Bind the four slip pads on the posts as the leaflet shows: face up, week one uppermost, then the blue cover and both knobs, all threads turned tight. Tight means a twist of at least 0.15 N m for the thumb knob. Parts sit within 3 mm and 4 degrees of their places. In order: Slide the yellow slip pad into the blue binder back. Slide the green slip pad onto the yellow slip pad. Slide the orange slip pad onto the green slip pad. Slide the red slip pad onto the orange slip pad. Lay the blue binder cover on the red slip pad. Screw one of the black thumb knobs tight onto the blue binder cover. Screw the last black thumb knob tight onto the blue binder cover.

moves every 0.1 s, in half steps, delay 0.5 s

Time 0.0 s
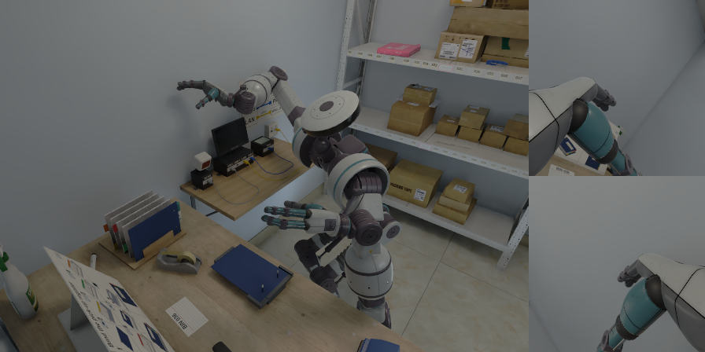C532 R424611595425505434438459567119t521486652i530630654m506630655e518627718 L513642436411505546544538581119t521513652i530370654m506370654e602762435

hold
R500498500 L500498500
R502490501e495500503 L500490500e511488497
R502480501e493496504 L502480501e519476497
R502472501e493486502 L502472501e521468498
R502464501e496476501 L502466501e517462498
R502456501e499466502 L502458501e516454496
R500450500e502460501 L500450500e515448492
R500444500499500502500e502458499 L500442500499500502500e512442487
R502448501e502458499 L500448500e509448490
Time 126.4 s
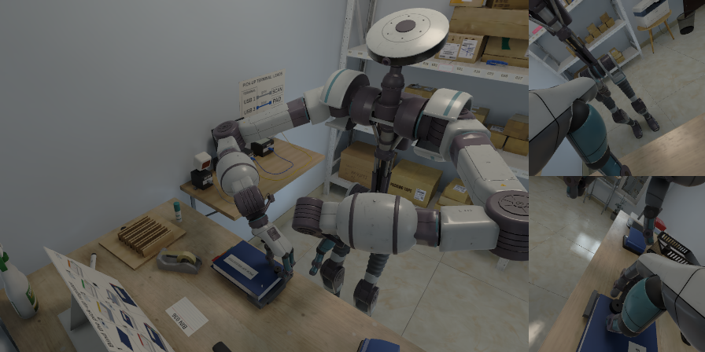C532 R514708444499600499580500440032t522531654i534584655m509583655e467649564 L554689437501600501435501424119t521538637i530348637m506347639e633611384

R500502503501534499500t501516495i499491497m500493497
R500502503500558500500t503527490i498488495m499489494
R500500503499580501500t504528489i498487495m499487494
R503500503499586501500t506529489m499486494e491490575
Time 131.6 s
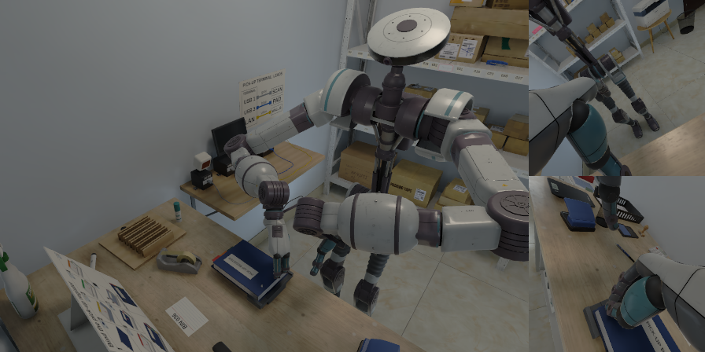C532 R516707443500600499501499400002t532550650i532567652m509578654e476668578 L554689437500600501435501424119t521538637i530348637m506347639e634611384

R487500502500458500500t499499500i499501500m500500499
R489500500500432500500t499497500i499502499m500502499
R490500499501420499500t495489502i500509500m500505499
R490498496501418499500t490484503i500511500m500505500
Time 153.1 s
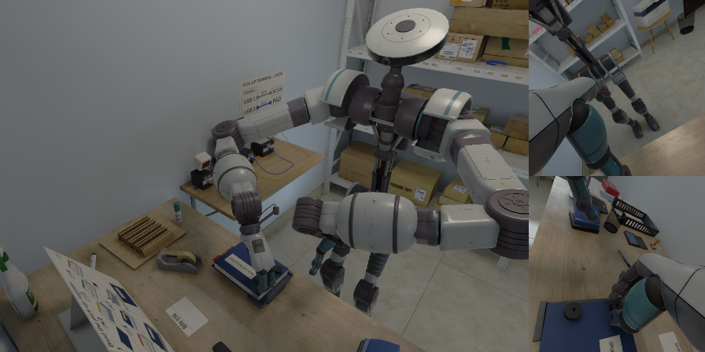C532 R502707427500600500529500404015t519536654i533572654m509572653e465645561 L554689438501600501435501424119t521538637i530348637m506347639e633610384

R461498534t501496500i500508501m500509501
R441502506t501494501i500508501m500506500
R425504491t501496501
R438506478i500503500
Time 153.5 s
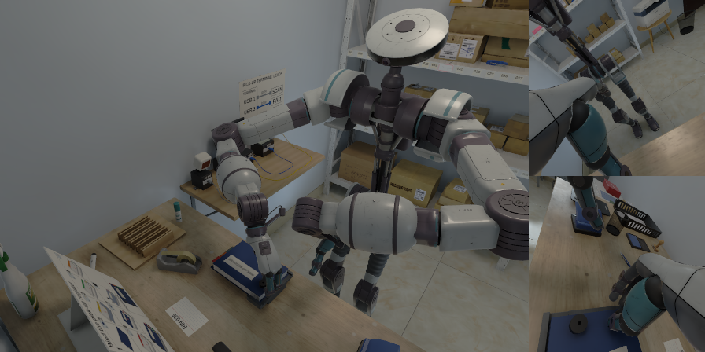C532 R508707430499600500529500404020t519536653i533575654m508577654e465646562 L554689437500600501435501424119t521538637i530348637m506347639e633610384

R477506455t501499500m500496499
R519504449i498492499
R545498468i500498500e505502460
R551498494
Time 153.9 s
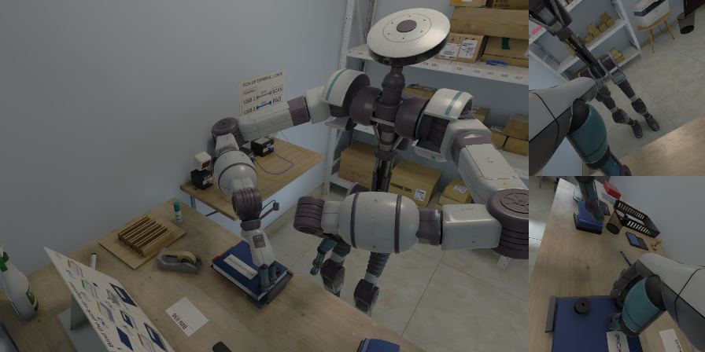C532 R499707432500600499530499405038t520531653i535590655m509589655e465644567 L554689437500600501435501424119t521538637i530348637m506347639e634610384

R554500508
R548502525t506505500i500501500
R527500549t508510500
R492500557t504507499
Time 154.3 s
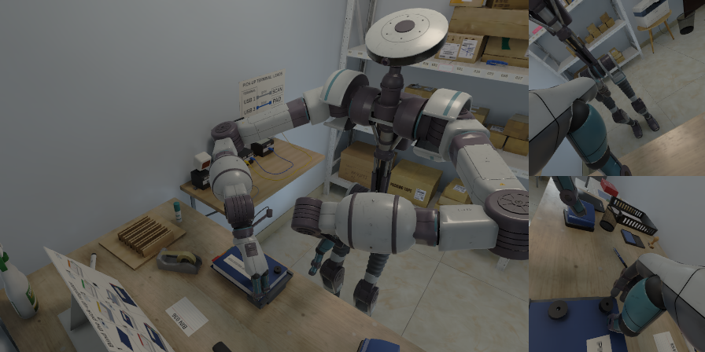C532 R500707424500600500529500404036t519529653i533584655m509585654e466645559 L554689437501600501435501424119t521538637i530348637m506347639e633610384

R461502531t500501500
R441502503t499499500
R429504489e496486499
R443504478501502499500m500492498
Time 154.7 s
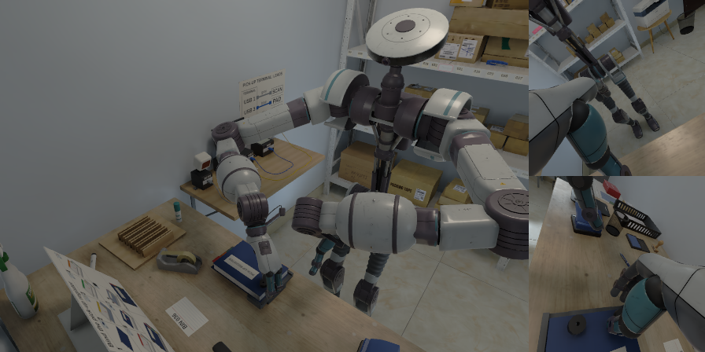C532 R507707431499600500529500404034t522531653i534585655m509585654e465645562 L554689437500600501435501424119t521538637i530348637m506347639e633610384

R480504455i499493499m500497500
R521504448i499493499m500500501
R545498466i500498500m500501500
R551498494i500501500
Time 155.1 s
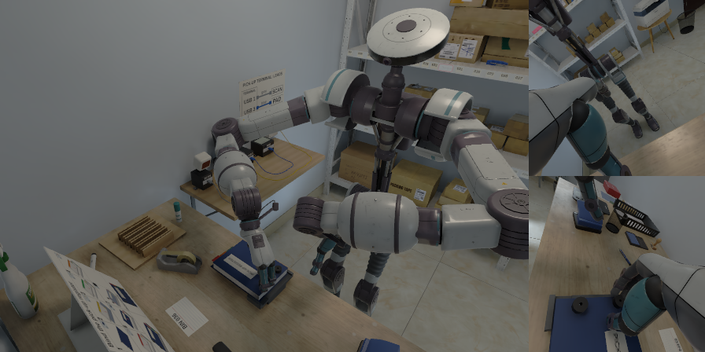C532 R497707431500600499530499404037t522531653i535592656m509586654e465643567 L554689437500600501435501424119t521538637i530348637m506347639e633610384

R554500508i500501500
R550500524
R529500551t509509499e493494541
R493500558t505507499
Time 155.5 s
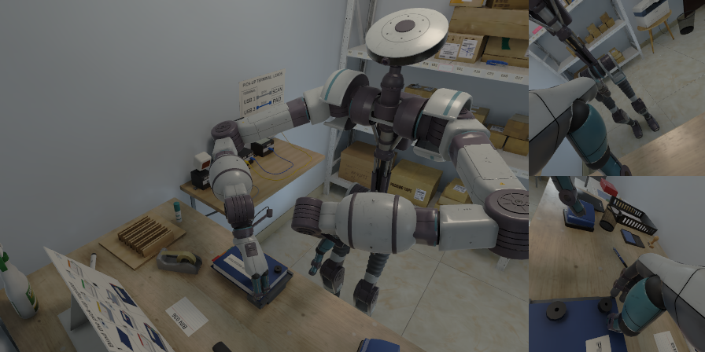C532 R500707423500600500529500404036t518529653i534584655m509585654e466645559 L554689437501600501435501424119t521538637i530348637m506347639e633610384

R459502533t501502500
R441502500t499499500
R429504489t498499500
R443504478m499492498
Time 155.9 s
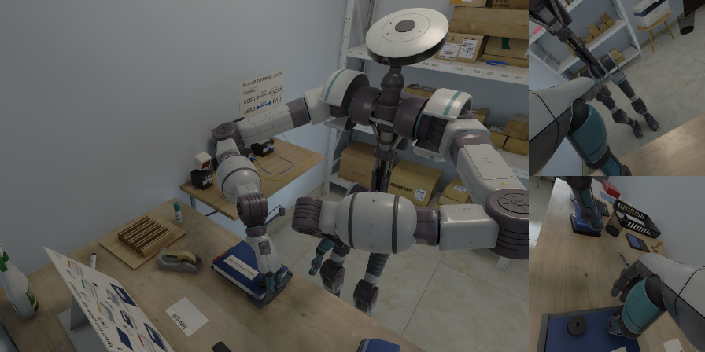C532 R508707429500600500529500404035t521530653i534585655m509585654e465645562 L554689437500600501435501424119t521538637i530348637m506347639e633610384

R478504456
R521502448i498492499m500499500
R544500467i499497500m500501501e505502460
R551498494i500499500
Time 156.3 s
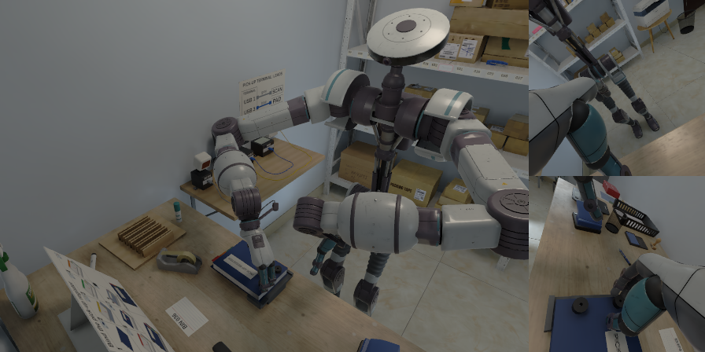C532 R499707431500600499530499404038t522531653i535591655m509588655e464643567 L554689437500600501435501424119t521538637i530348637m506347639e633610384

R552498509i501501500
R550500524t506504500
R527500549t508509500i500501500
R492500557
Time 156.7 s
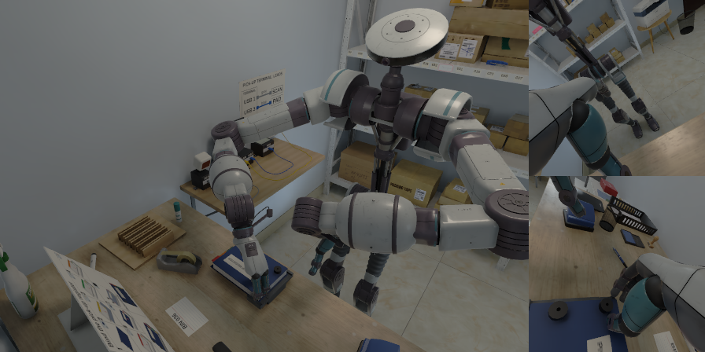C532 R500707424500600500529500404035t518529653i533584655m509585655e465644559 L554689437501600501435501424119t521538637i530348637m506347639e633610384

R459502533t500501500
R441502503
R429504489t499499500m499495498
R443504478m499491497e497490483
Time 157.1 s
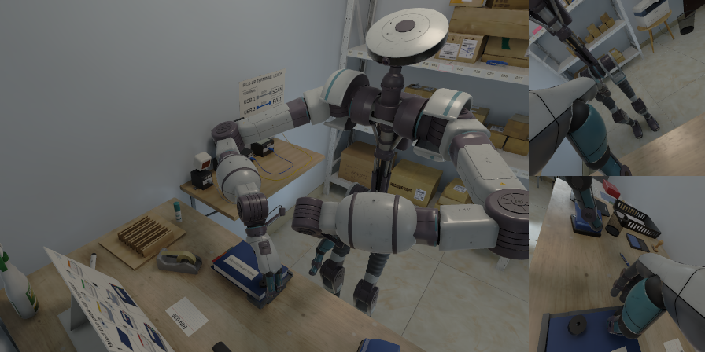C532 R508707429500600500529500404035t521530653i534585655m509585655e465645562 L554689437500600501435501424119t521538637i530348637m506347639e633610384

R478504453i498493499m500496499e502496455
R519502446i499492499m500499500
R545498468i500498500m500501501
R552500495
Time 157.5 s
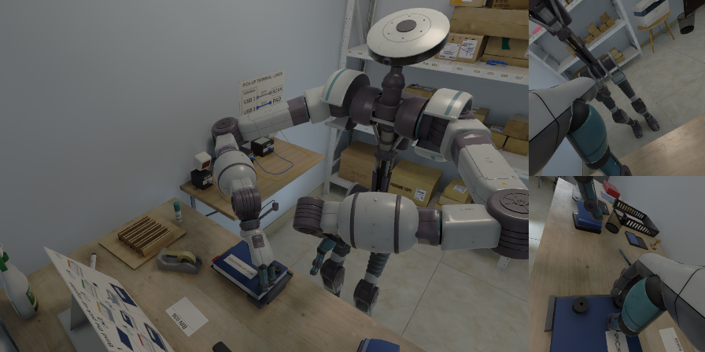C532 R499707432500600499530499404038t522531653i535591655m509588655e465643567 L554689437500600501435501424119t521538637i530348637m506347639e633610384

R554500508i500501500
R548500522t506504500
R527500549t508509499
R493500558t504507499
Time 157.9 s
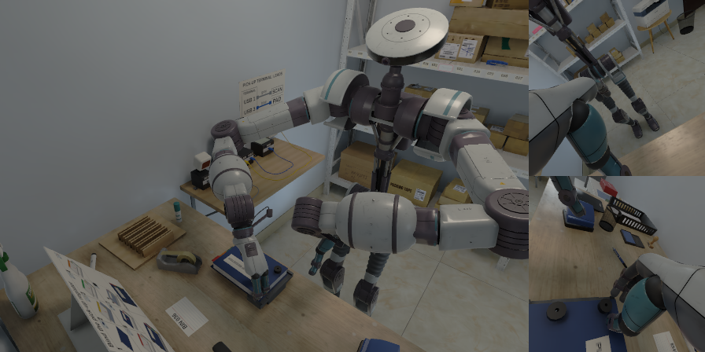C532 R499707424500600500529500404034t520530653i534584655m509584654e465644559 L554689437501600501435501424119t521538637i530348637m506347639e633610384

R459500533t500501500
R439500502e493484510
R428502488m500495498
R443504478m500492497
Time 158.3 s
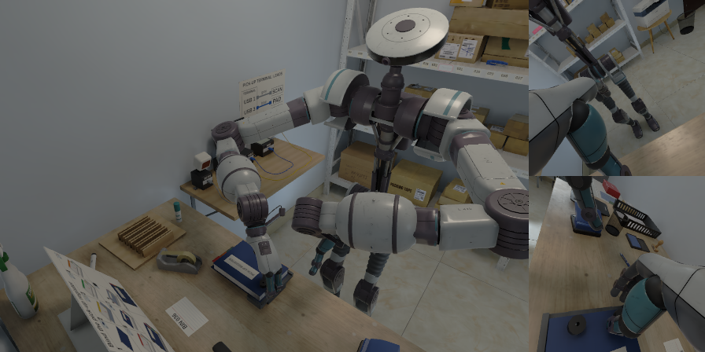C532 R507707431500600500529500404034t522531653i534585655m509585655e465645562 L554689437500600501435501424119t521538637i530348637m506347639e633610384

R480504455i498493499m500497499
R514502446i499492499
R517498463i500498500m500501501
hold
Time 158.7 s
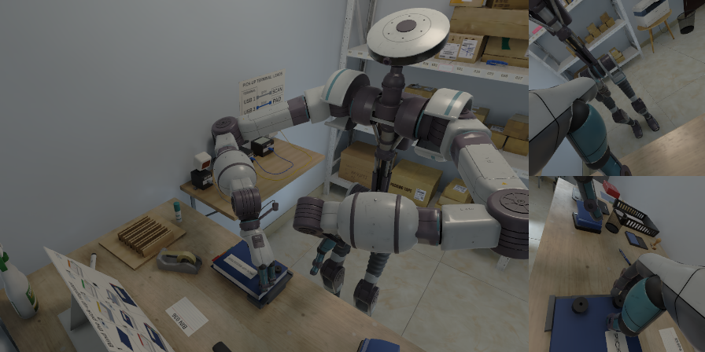C532 R497707431500600499529499404038t522531653i535593656m509586655e464642567 L554689437500600501435501424119t521538637i530348637m506347639e633610384

Ri500501500
hold
hold
R523502503
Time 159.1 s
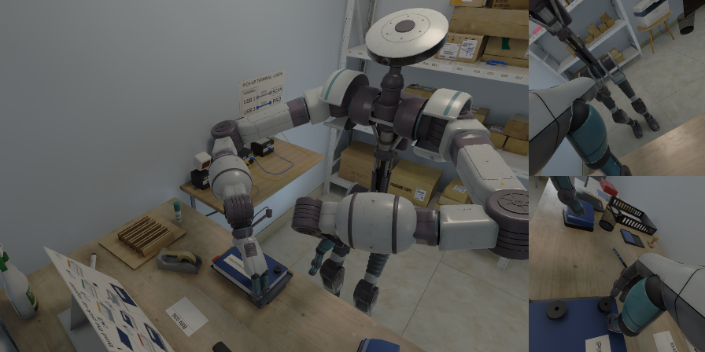C532 R497707423500600500529500404033t522531653i534584655m509585654e465644558 L554689437501600501435501424119t521538637i530348637m506347639e633610384

R544500504
R554500508
R552500515e500500503
R536500541t508508500
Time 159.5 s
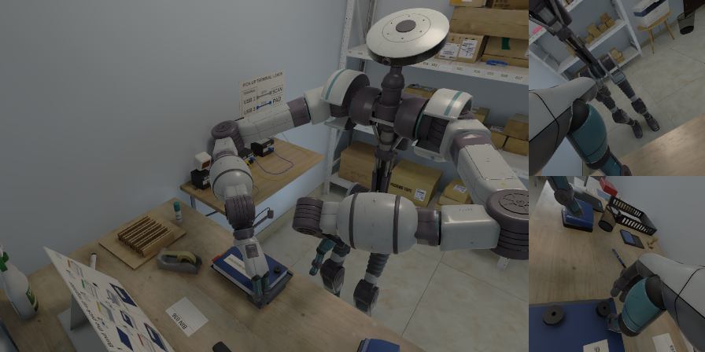C532 R497707423500600500529500404034t522531653i534585655m509585655e465644558 L554689437500600501435501424119t521538637i530348637m506347639e633610384

R503498559t506509499
R468500544t501503500
R445500510t499500500
R432502489
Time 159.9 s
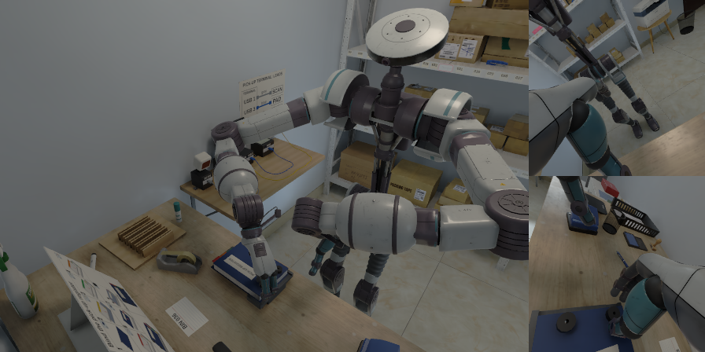C532 R506708426500600500529500404041t518524654i534585655m509585655e465645559 L554689437501600501435501424119t521538637i530348637m506347639e633610384

R433504482t499499500m498491498
R467504462m499492498
R508504446i498492499m500498499e505502441
R539500460m500501500
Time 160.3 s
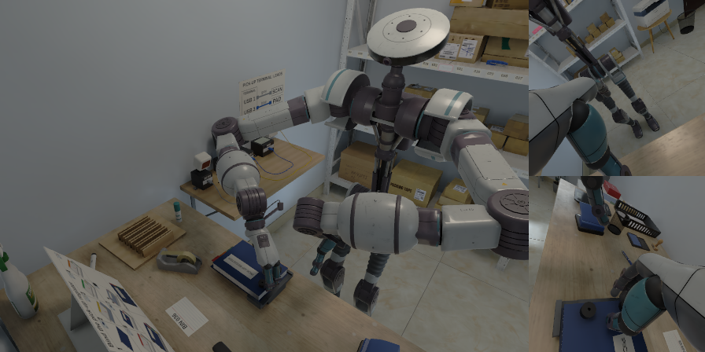C532 R503707433500600499530499404037t522532653i534585655m510593656e464643567 L554689437500600501435501424119t521538637i530348637m506347639e634610384

R549498487i500499500
R552500507
R551500516i500501500
R533500541t508508499
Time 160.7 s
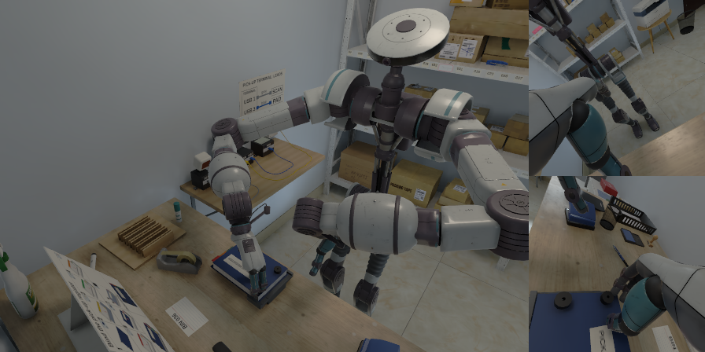C532 R498707424501600500529500404033t522531653i533585655m509584654e465643561 L554689437501600501435501424119t521538637i530348637m506347639e633610384

R505498558t506509499
R469500543t501502500
R445500510t499499500
R433502491e496484499
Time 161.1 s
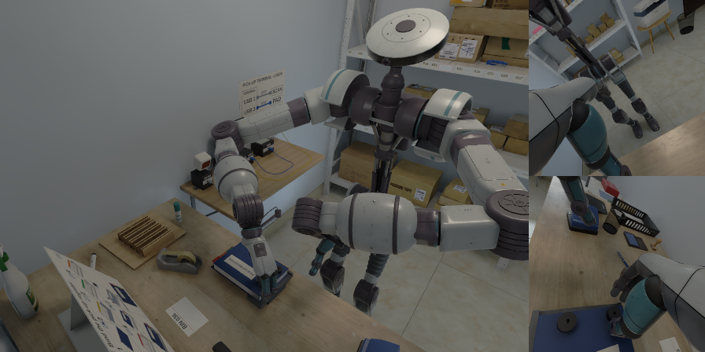C532 R506707426500600500529500404040t518525654i534585655m509585654e465644559 L554689437501600501435501424119t521538637i530348637m506347639e633610384

R435504484m499492498
R467504462i499495499m500495498
R508504443i499492499m500499500
R539498457
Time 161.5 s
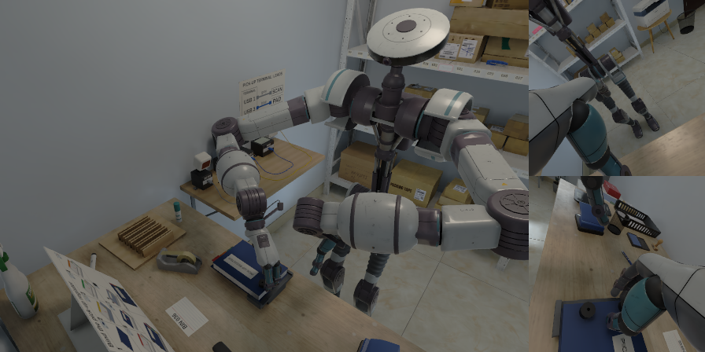C532 R503707433500600499529499404037t522532653i533585655m510592656e464643567 L554689437500600501435501424119t521538637i530348637m506347639e634610384

R549498487i500499500
R554500508i500501500
R552500518
R533500541t508508500
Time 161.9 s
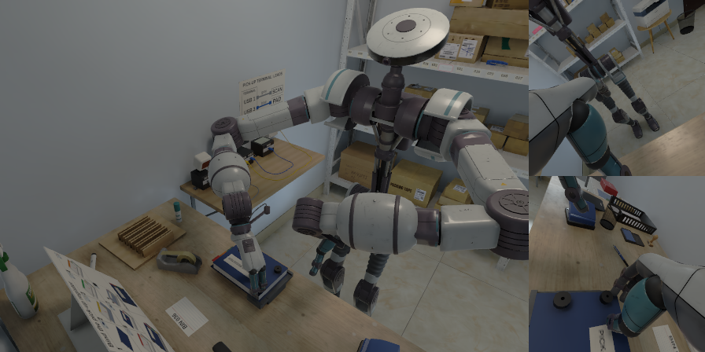C532 R496708425501600500529500404034t522531653i534585654m509584654e465643561 L554689437501600501435501424119t521538637i530348637m506347639e633610384

R503500559t506509500e492488557
R469500543t501503500
R446500509t499500500
R433504491
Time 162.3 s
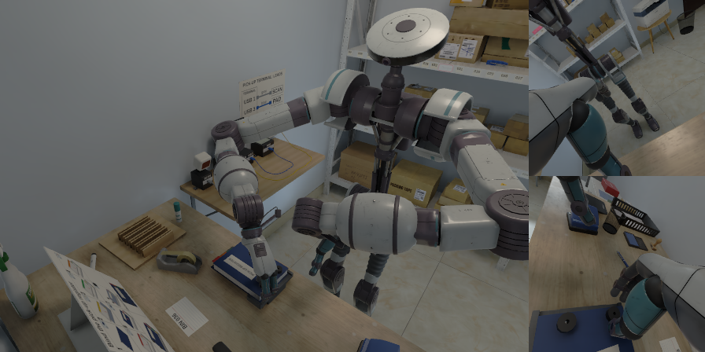C532 R506707426500600500529500404040t518525653i534585654m509585655e466644559 L554689437501600501435501424119t521538637i530348637m506347639e633610384

R435504484m499491498
R467502462m500494498
R507502445i498491499m500499500
R538500459i499496500m500501500
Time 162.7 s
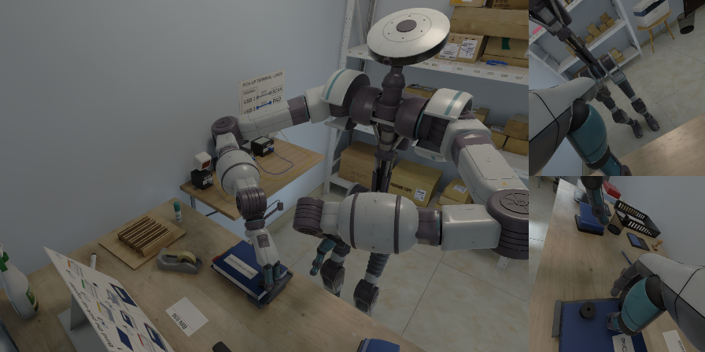C532 R501707432500600499529499404037t522532653i534586655m509592656e464642567 L554689437500600501435501424119t521538637i530348637m506347639e634610384

R549500487i500499500e503500480
R555500507i500501500m500501500
R554498516
R534502542t509508499
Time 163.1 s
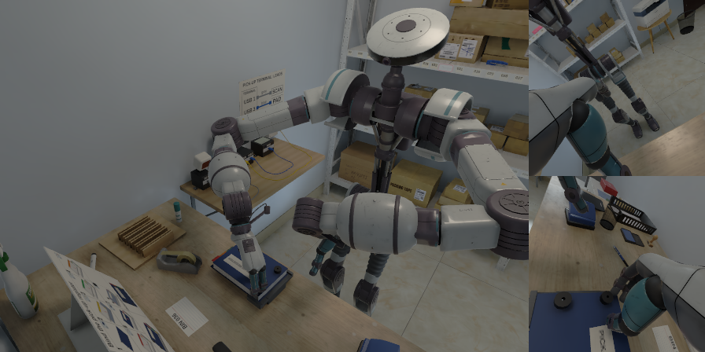C532 R497707424501600500529500404033t522531653i533585654m509584654e465643561 L554689437501600501435501424119t521538637i530348637m506347639e633610384

R505500561t506509499
R469500543t501502500
R446502509t499500500
R432504489t498499500
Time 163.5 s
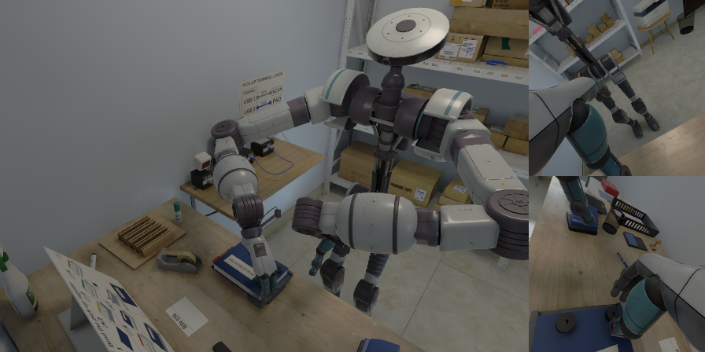C532 R506707426500600500529500404041t518524654i533585655m509585654e465643559 L554689437501600501435501424119t521538637i530348637m506347639e633610384

R433504482t499499500m499492498
R467502462e498494465
R509502445i499492499m500499500
R541500459
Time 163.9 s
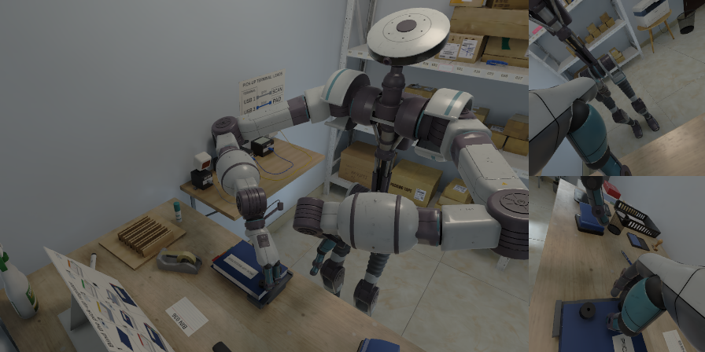C532 R501707432500600499529499404037t522532653i534586655m509591656e464642567 L554689437500600501435501424119t521538637i530348637m506347639e634610384

R549500487i500499500m500501500
R554500508i500501500
R554500519
R534500542t509509500
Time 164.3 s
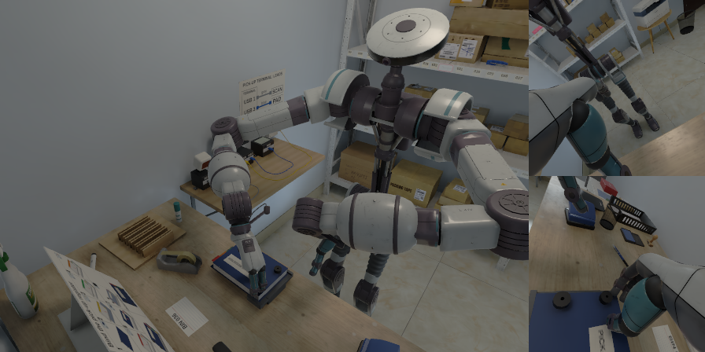C532 R496707425501600500529500404034t522531653i533585655m509585654e464642560 L554690437501600501435501424119t521538637i530348637m506347639e633610384

R503500559t506509499
R469500543t501502500e493484547
R446502509
R432502489t498499500
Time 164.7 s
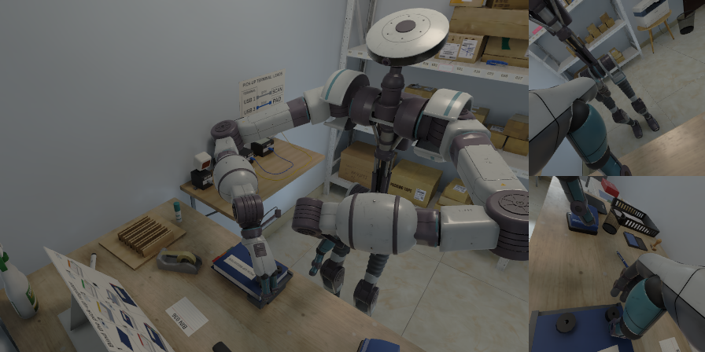C532 R506707426500600500529500404041t518524654i534585655m509585654e465644559 L554689437501600501435501424119t521538637i530348637m506347639e633610384

R435504484t499499500m499492498
R467504462m500495499
R504504445i498492499m500499500
R519500455
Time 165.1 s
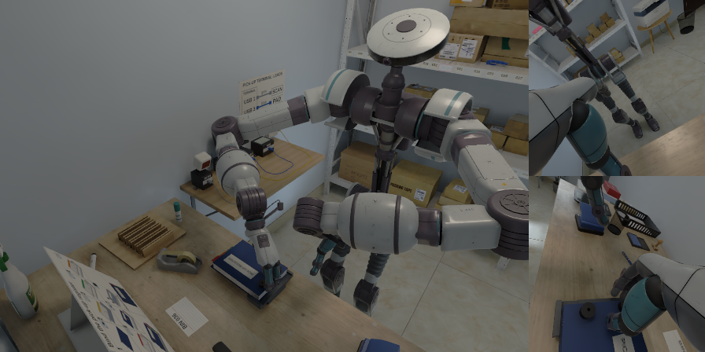C532 R503707433500600499529499404037t523531653i534585655m510592656e464641567 L554689437500600501435501424119t521538637i530348637m506347639e634610384

Ri500499500
hold
hold
Ri500501500
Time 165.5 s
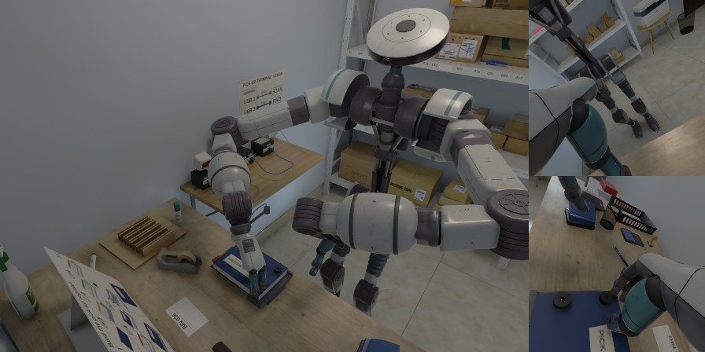C532 R496707425501600500529500404034t522531653i533586655m509584654e465642561 L554689437501600501435501424119t521538637i530348637m506347639e633610384

hold
R511500500
R533500504
R548500508e500498497
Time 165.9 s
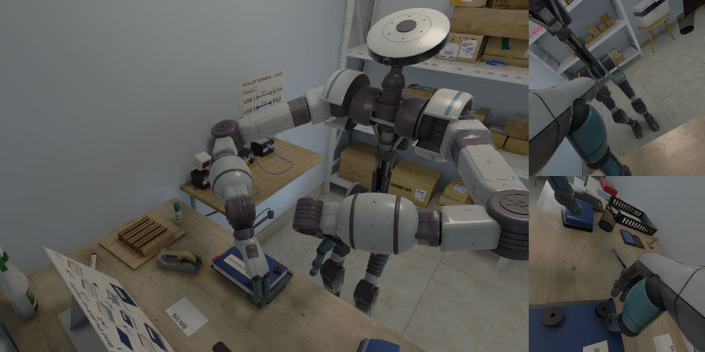C532 R497707423500600500529500404034t522531653i533585655m509585654e465643558 L554689437500600501435501424119t521538637i530348637m506347639e633610384

R554500511
R544500526t507506500
R523500554t507510499
R485500555t502505499
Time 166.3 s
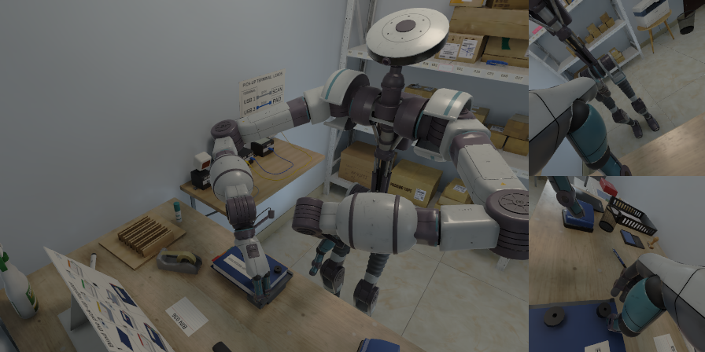C532 R500707423500600500529500404035t518530653i533585655m509585654e465643558 L554689437501600501435501424119t521538637i530348637m506347639e633610384

R455500526t499500500
R436502496m500499500
R426506486m499494499
R455508483m498489497
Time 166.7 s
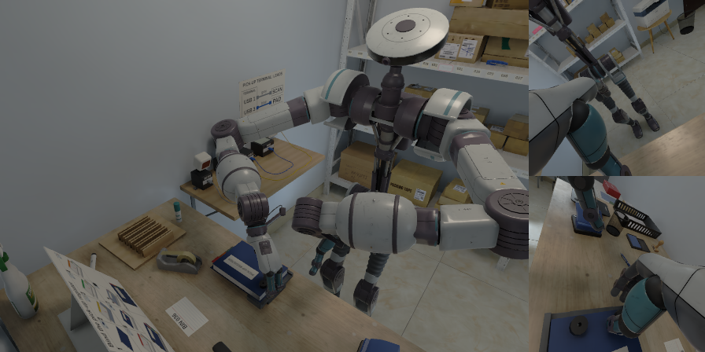C532 R508707432500600500529500404033t523532653i533585655m509585654e465643563 L554689437500600501435501424119t521538637i530348637m506347639e633610384

R504508479i498494499e501498476
R537506483i498491499m500499500
R528502491i499494499m501501501
Ri500499500
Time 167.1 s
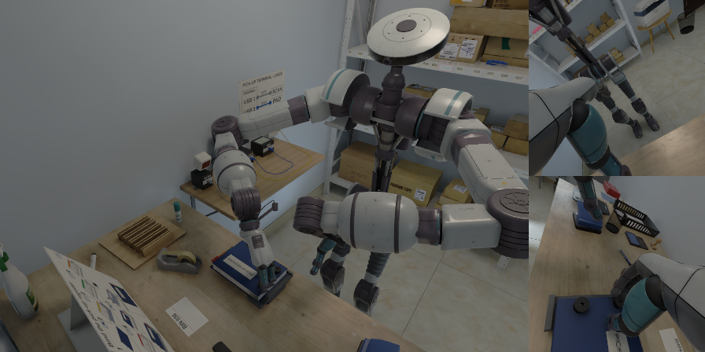C532 R499707432501600500530499405039t521531653i536591655m509589655e464642566 L554689437500600501435501424119t521538637i530348637m506347639e633610384

Ri500501500m500501500
Rt501501500
R499500499500486500500t501502500i501500500m500499500e496486493
R497500497500460500500t501507499i500497500m500496500
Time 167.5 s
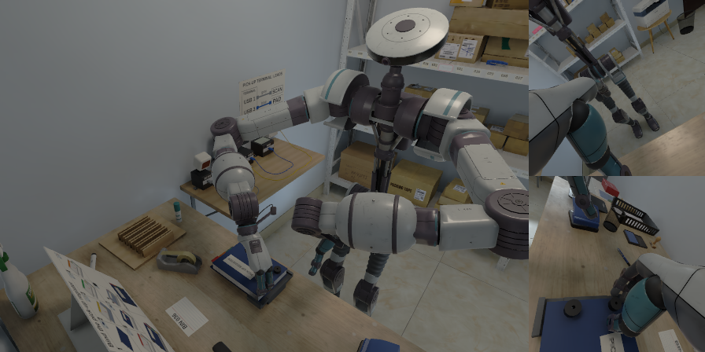C532 R501708429500600500529500404034t520530653i533584654m509584654e464642563 L554689437501600501435501424119t521538637i530348637m506347639e633610384

R496500496500440500500t501511498i500495499m500494499
R497498494500432497500t501512497i499494499m500494498
R499498496500426497500t500496501i500502501m500502501
R499498496500420497500t499493501i500504501m500504501
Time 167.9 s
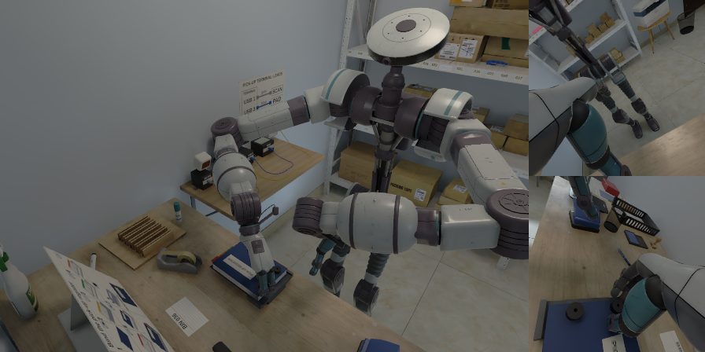C532 R501708429500600500533500405034t521531653i534585654m509585654e464641562 L554689437501600501435501424119t521538637i530348637m506347639e633610384

R500498494501412499500t498492501
R501498496501410499500t499497500
R501498496503440500500t499500500m500501500
hold
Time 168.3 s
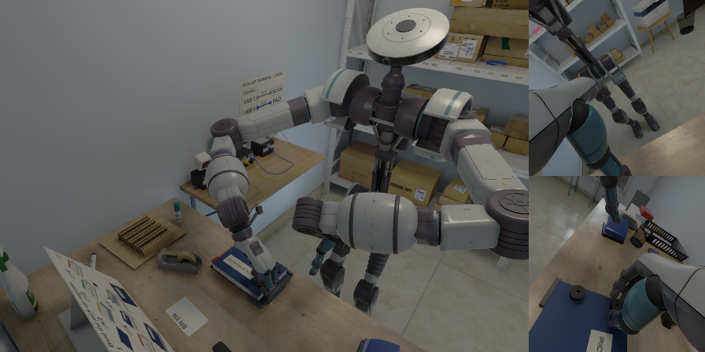C532 R501708428500600499577500437025t523536653i533581655m509581654e465642554 L554689437501600501435501424119t521538637i530348637m506347639e633610384

R499498501501496501500t500501500
hold
hold
Rt500501500i500498500m500498500
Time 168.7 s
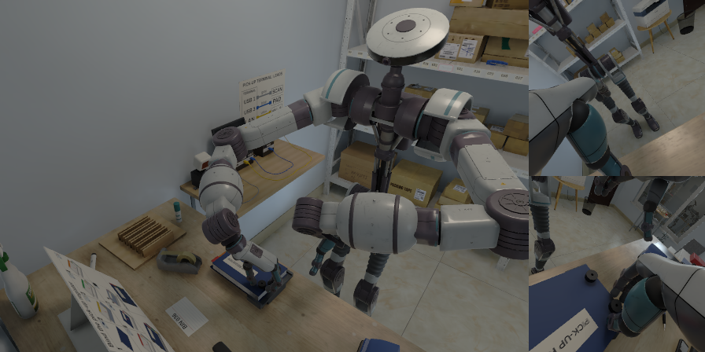C532 R501708427500600500598500482032t521531653i533584655m509583654e470644539 L554689437501600501435501424119t521538637i530348637m506347639e633610384

Rt500505500i500495500m500495500
R500502500t500508500i500491500m500492500
Rt500510500i500495500m500495500
Rt500499500i500494500m500495500
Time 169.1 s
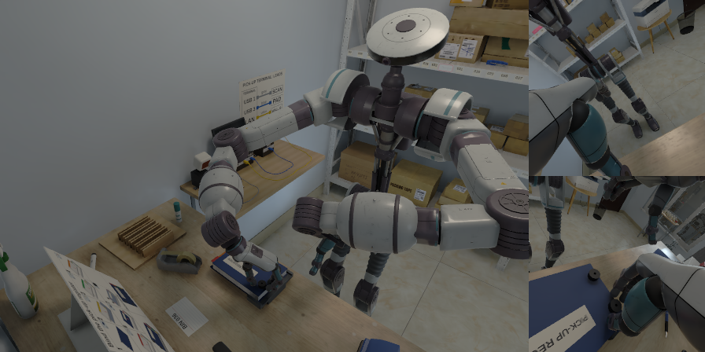C532 R501708428500600500598500483031t521532653i533584655m509584654e470643538 L554689437500600501435501424119t521538637i530348637m506347639e633610384

Rt501504499i500496499m500498499
Rt502515495i499491497m499493497
Rt504527491i498487495m499489495
Rt504530489i498486495m499488495
